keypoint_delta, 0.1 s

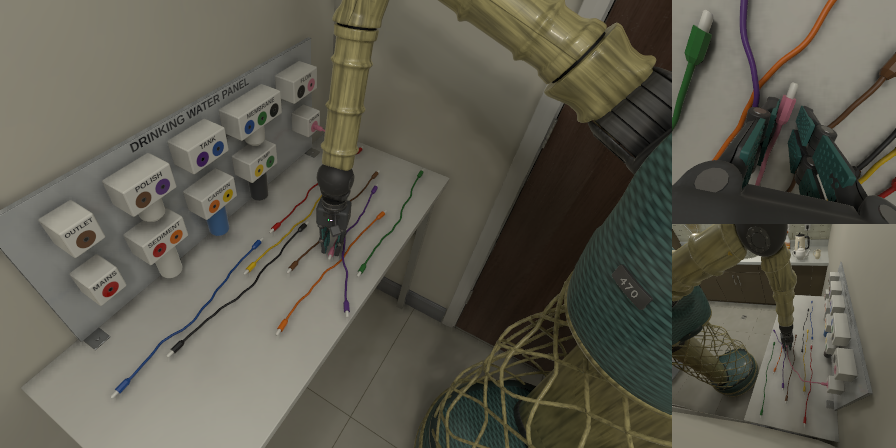R 22 848 730, 0 100 -3, -97 0 24, 23. Base. Camera 867, 3 72 69, 100 -4 0

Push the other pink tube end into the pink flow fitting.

R500501501490501501509501497 B500500500
